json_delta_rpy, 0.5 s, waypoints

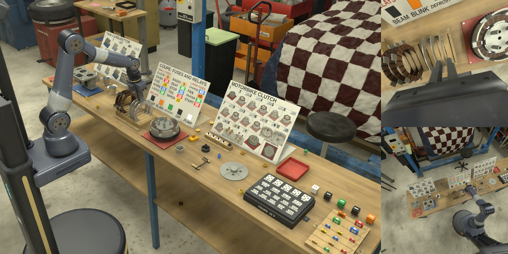R 529 -43 162, 17 0 -98, -1 -100 0, 15. Base. Camera -509 -1438 1099, 60 59 -55, 70 -72 0

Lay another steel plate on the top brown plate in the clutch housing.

{"arm": {"position": {"x": 1.2, "y": -2.8, "z": -20.6}, "rotation": {"roll": 0.1, "pitch": 0.0, "yaw": 0.0}}}
